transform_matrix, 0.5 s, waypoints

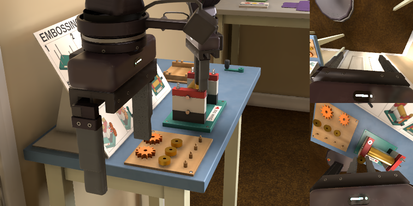R 498 -150 116, 0 0 -100, 53 -85 0, 24. L 433 421 243, 0 0 -100, 0 100 0, 110. Base. Camera 239 812 484, 34 -86 -39, -93 -35 -2
right matrix: 0.846 0.534 0.001 0.498 0.534 -0.846 -0.002 -0.150 0.000 0.002 -1.000 0.116; gripper: 0.024
left matrix: -1.000 0.001 -0.001 0.433 0.001 1.000 -0.002 0.421 0.001 -0.002 -1.000 0.243; gripper: 0.110
base: 0.000 0.000 0.000

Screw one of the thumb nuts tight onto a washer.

right matrix: 0.890 -0.456 -0.001 0.498 -0.456 -0.890 -0.002 -0.150 0.000 0.003 -1.000 0.114; gripper: 0.015
left matrix: -1.000 0.001 -0.001 0.433 0.001 1.000 -0.001 0.421 0.001 -0.001 -1.000 0.242
